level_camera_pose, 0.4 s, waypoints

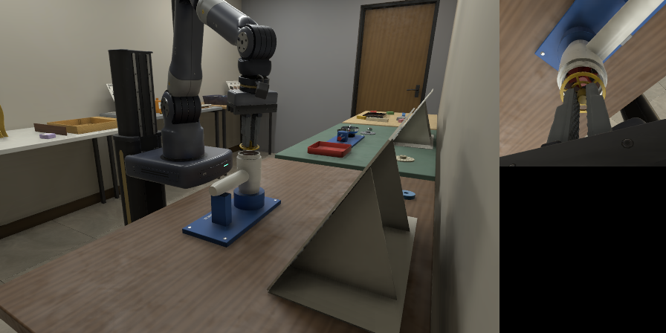R 0 152 740, -6 99 12, -88 0 -48, 11. Base. Camera 1183, 0 28 96, 100 0 0
R500538435494599512412500452011 B500500500

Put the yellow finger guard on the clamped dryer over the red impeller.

R500540435494599512412500452000
